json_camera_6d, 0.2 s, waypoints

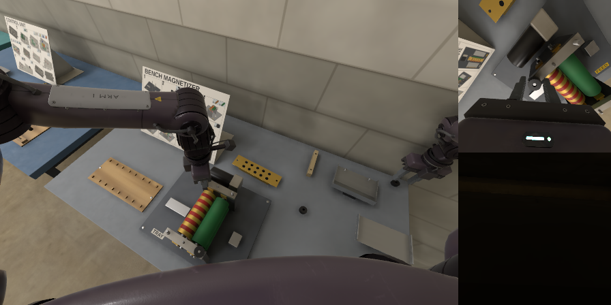R 664 100 710, 0 59 81, 94 27 -20, 39. L -81 83 601, 0 59 81, 17 80 -58, 36. Base. Camera 1511, 0 -59 -81
{"right": {"position": [0.664, 0.100, 0.710], "rotation": [0.337, -0.763, 0.551, 0.941, 0.273, -0.199], "gripper": 0.039}, "left": {"position": [-0.081, 0.083, 0.601], "rotation": [0.985, -0.141, 0.103, 0.174, 0.796, -0.580], "gripper": 0.036}, "base": [0.000, 0.000, 0.000]}

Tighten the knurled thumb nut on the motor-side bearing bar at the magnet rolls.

{"right": {"position": [0.664, 0.100, 0.710], "rotation": [0.337, -0.763, 0.552, 0.941, 0.273, -0.199], "gripper": 0.039}, "left": {"position": [-0.081, 0.083, 0.601], "rotation": [0.862, -0.410, 0.298, 0.506, 0.699, -0.505], "gripper": 0.036}, "base": [0.000, 0.000, 0.000]}
